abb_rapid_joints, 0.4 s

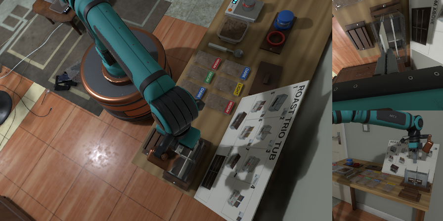R joints -8 13 83 -7 80 66, 814 92 961, 8 -12 -99, 84 55 0, 2. Camera 984 97 1640, -39 1 -92, 45 87 -18
MoveAbsJ [-8.4,13.2,83.1,-6.9,79.6,66.2], vmax, fine, tool0;
g_MoveTo 2.0;

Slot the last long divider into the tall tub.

MoveAbsJ [-8.4,13.5,87.3,-6.9,74.8,67.1], vmax, fine, tool0;
g_MoveTo 0.0;
